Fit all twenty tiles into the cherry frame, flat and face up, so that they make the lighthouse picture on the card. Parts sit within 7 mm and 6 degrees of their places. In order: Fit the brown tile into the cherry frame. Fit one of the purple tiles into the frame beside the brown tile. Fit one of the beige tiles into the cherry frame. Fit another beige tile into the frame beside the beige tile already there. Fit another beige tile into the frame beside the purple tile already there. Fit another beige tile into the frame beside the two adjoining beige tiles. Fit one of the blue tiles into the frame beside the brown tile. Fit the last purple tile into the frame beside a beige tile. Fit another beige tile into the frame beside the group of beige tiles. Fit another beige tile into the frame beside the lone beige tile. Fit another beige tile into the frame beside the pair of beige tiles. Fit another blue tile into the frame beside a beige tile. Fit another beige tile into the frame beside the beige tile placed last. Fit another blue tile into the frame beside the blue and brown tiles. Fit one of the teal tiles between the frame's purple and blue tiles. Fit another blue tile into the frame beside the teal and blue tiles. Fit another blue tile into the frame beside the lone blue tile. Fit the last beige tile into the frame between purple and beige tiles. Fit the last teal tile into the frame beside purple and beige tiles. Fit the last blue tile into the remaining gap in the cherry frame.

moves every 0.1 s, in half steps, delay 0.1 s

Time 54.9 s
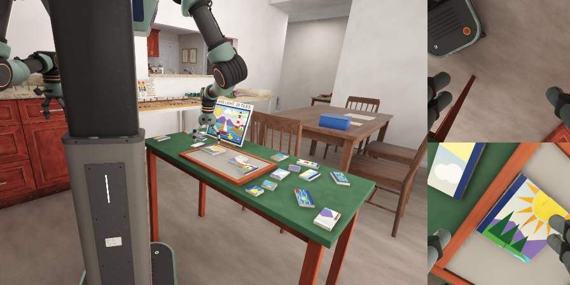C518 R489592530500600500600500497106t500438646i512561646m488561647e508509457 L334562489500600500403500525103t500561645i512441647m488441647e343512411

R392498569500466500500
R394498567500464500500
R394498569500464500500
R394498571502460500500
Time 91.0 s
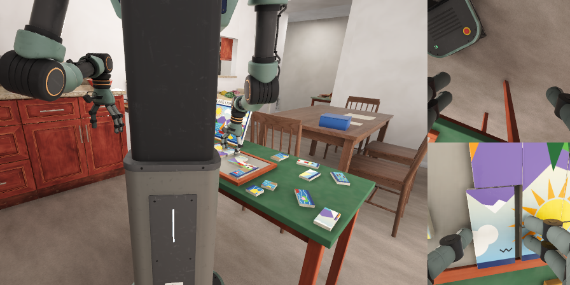C518 R525600519490599511432485571055t500463646i512535647m488535647e538517438 L398562463500600500406500534103t500561645i512441647m488441647e399512383

R496488501
R500480498498500498500
R500472498487500488500
R500470500478500481500
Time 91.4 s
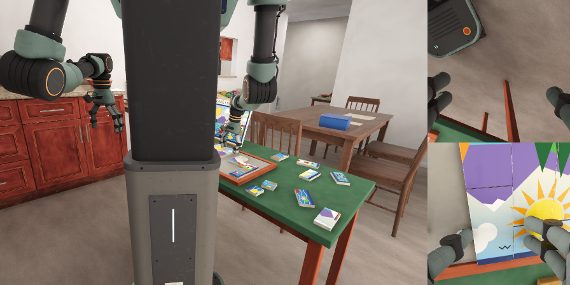C518 R525597520491599509431487572054t500464646i512535647m488535647e537517439 L398562462500600500406500534103t500561645i512441647m488441647e399512383

R500478500484500484500
hold
hold
hold
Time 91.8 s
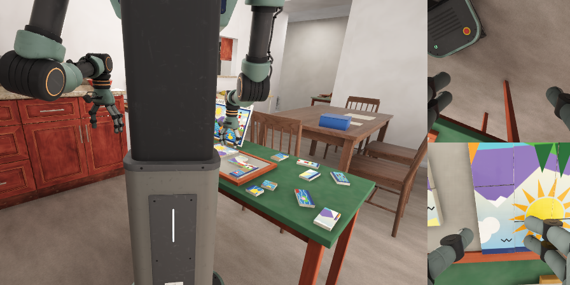C518 R524593520500600500431500572054t500464646i512535647m488535647e534516443 L398562463500600500406500534103t500561645i512441647m488441647e399512383

hold
hold
R513492492500514500500t500496500i500504500m500504500
R531488482500532500500
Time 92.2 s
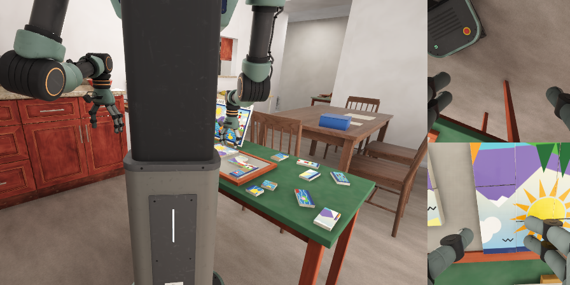C518 R525593520500600500431500572054t500464646i512535647m488535647e534516443 L398562462500600500406500534103t500561645i512441647m488441647e399512383

R555490465500554500500
R572496455500574502500
R581498450500582502500
R581498450500582500500
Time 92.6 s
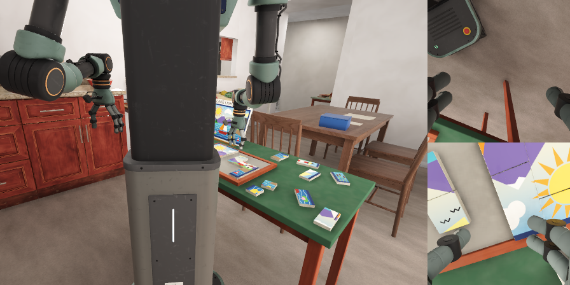C518 R538592512500600500470500595061t500460646i512539647m488539647e547516433 L398562462500600500406500534103t500561645i512441647m488441647e399512383

R577500451500580500500
R579500452500580500500
R579498452500578500500
R579498450500578500500
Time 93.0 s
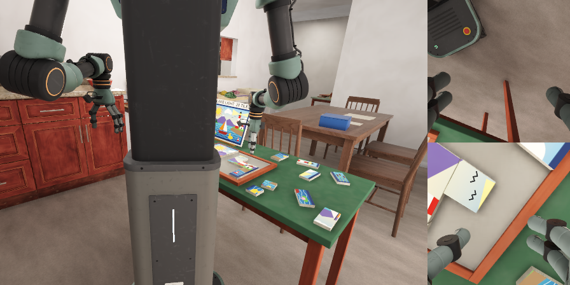C518 R555592502500600500529500596061t500460646i512539647m488539647e563512424 L398562462500600500406500534103t500561645i512441647m488441647e399512383

R581498448500580500500
R577500450500580500500
R579498450500582500500
R577498451500582500500
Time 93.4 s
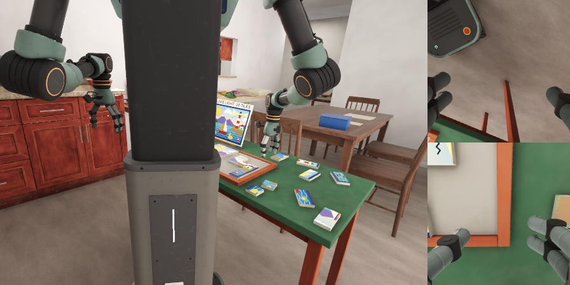C518 R572592491500600500578500562062t500460646i512539647m488539647e580502417 L398562462500600500406500534103t500561645i512441647m488441647e399512383

R581498450500586500500
R581498450500588500500
R579498450500588500500
R577500450500592500500
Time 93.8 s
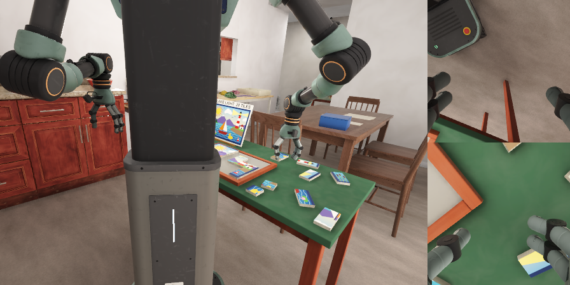C518 R590592480500600500600500502062t500460646i512539647m488539647e593489413 L398562462500600500406500534103t500561645i512441647m488441647e399512383

R577506451500598500500
R574512455500598500500
R557514463500580498500
R533512476500552498500
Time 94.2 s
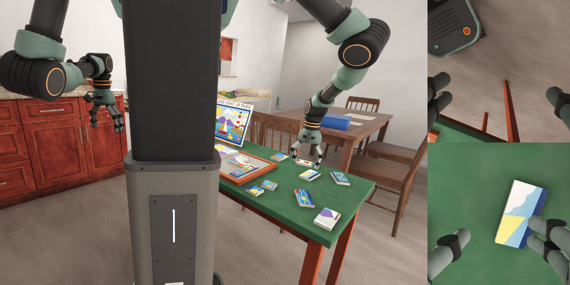C518 R606594470500600500577500436062t500460646i512539647m488539647e599482412 L398562462500600500406500534103t500561645i512441647m488441647e399512383

R513506490500524500500
R502500496500508500500
hold
hold
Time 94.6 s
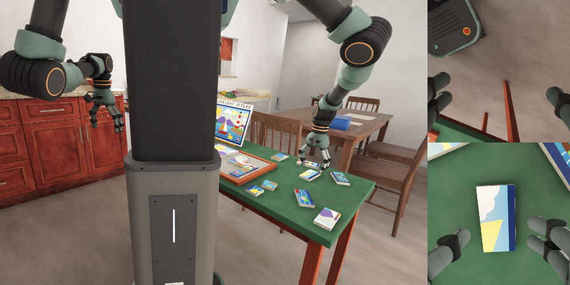C518 R609595468500600500565500424062t500460646i512539647m488539647e598482412 L398562462500600500406500534103t500561645i512441647m488441647e399512383

hold
hold
R498498500
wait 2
R498524502t500504500i500496500m500496500
R498546504t500505500i500495500m500495500
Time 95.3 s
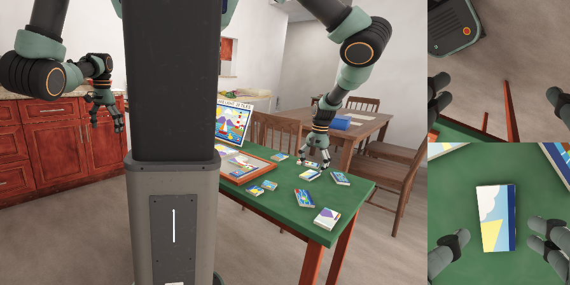C518 R609596468500600500565500424062t500460646i512539647m488539647e597484412 L398562462500600500406500534103t500561645i512441647m488441647e399512383

R496542501t500505500i500495500m500495500
R496526499t500505500i500495500m500495500
R498512498t500505500i500495500m500495500
Rt500505500i500495500m500495500
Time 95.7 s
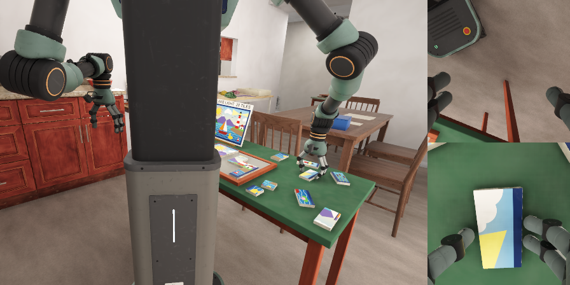C518 R609604469500600500565500424050t500466646i512533646m488533647e591491413 L398562462500600500406500534103t500561645i512441647m488441647e399512383

Rt500505500i500495500m500495500
Rt500501500i500499500m500495500
Rt500502500i500499500m500499500
Rt500505498i500496499m500496499
Rt500509498i500494499m500494499
R498498500t500510498i500492499m500493499
R498486500m500492499
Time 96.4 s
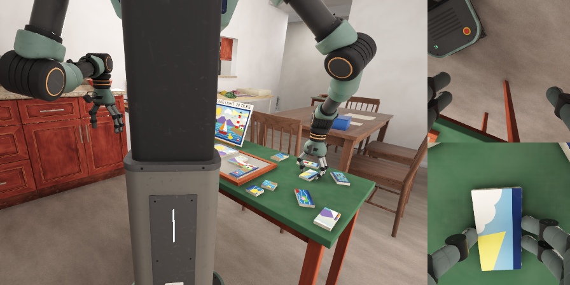C518 R609604469500600500565500424044t500470645i512531647m488531647e591491413 L398562462500600500406500534103t500561645i512441647m488441647e399512383

R496470501500496500500
R482458512500474500500i500492498
R463452523500450500500
R434456544500430500500
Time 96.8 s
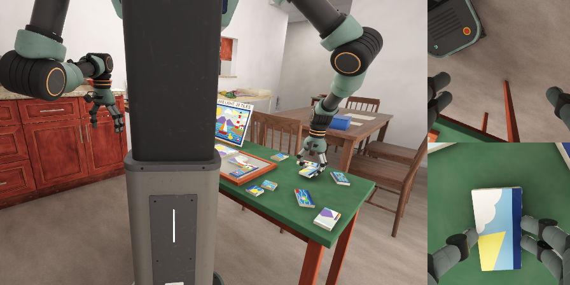C518 R606598470500600500574500433043t500470646i512530647m488530647e596486412 L398562462500600500406500534103t500561645i512441647m488441647e399512383

R409464563500414500500
R398478571500416500500
R398492571500424500500
R398498569500432502500
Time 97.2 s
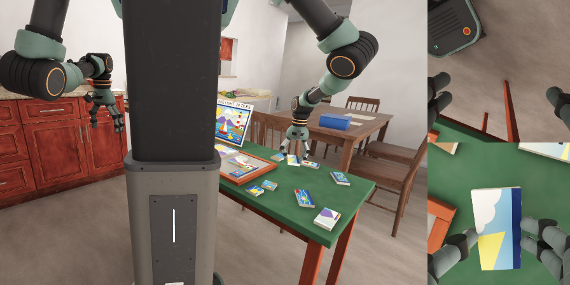C518 R587592484501600500599499488043t500470646i512530646m488530647e587496416 L398562462500600500406500534103t500561645i512441647m488441647e399512383

R398498569500436502500
R398498569500436500500
R400498570502438500500
R396506571502438500500
